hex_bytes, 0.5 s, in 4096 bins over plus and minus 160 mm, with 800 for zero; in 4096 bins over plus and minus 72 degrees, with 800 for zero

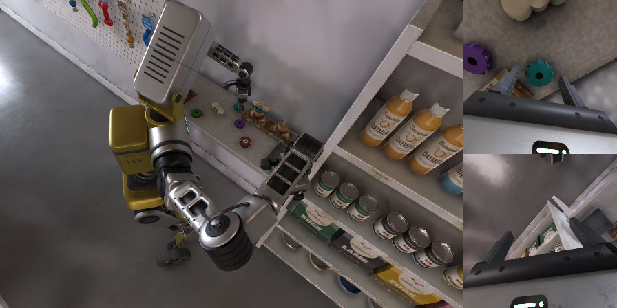R 232 665 352, 0 100 0, -25 0 97, 110. L 138 899 953, 0 100 0, -3 0 100, 76. Base. Camera 925, 9 81 57, 99 -11 0

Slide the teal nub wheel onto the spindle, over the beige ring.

8008008008008008000007FE80088D800800800A9B800800800
